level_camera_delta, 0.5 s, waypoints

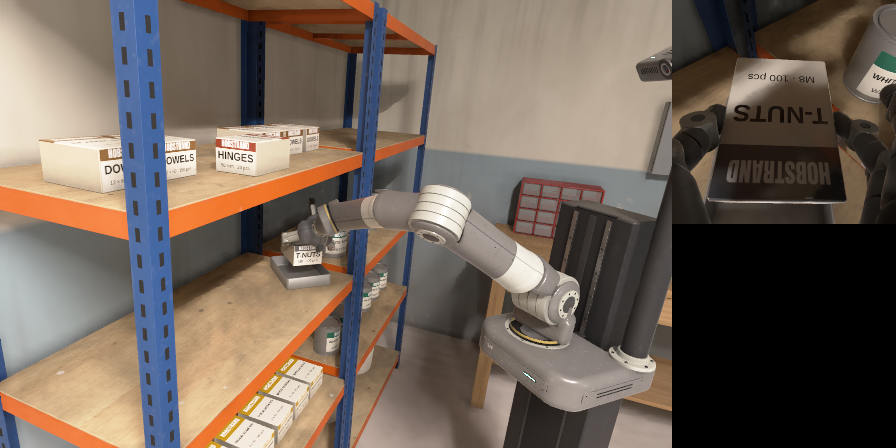R -79 470 1361, -33 53 78, 92 1 39, 91, tips 0 -62 176, 30 94 176, 0 52 178, -30 95 176. Camera 592, 2 29 96, 100 -6 0

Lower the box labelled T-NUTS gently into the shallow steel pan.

R501547499500500499485t500531497m500451487r500500500
